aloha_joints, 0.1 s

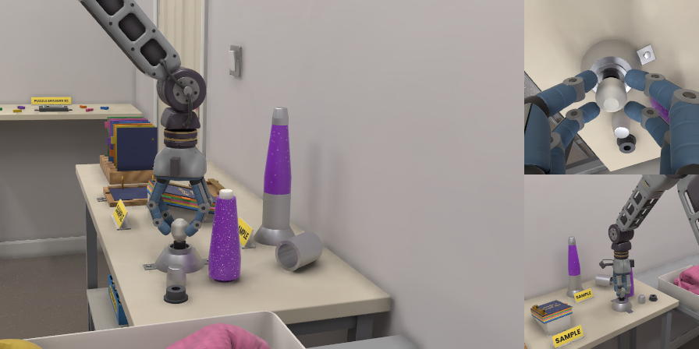R joints -1 24 114 0 41 26, 781 8 78, 0 0 -100, 91 -42 0, 26, tips 18 -21 147, 18 21 146, -18 21 146, -18 -21 147. Torso joints 386. Camera 521 -1115 439, 34 91 -22, 94 -34 4
[-0.017, 0.425, 1.997, -0.002, 0.718, 0.456, 0.20, 0.018, -0.021, 0.147, 0.018, 0.021, 0.146, -0.018, 0.021, 0.146, -0.018, -0.021, 0.147, 0.386]

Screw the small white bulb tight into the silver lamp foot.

[-0.016, 0.423, 1.996, 0.000, 0.720, -0.061, 0.21, 0.018, -0.022, 0.147, 0.018, 0.021, 0.146, -0.018, 0.021, 0.147, -0.018, -0.021, 0.147, 0.386]
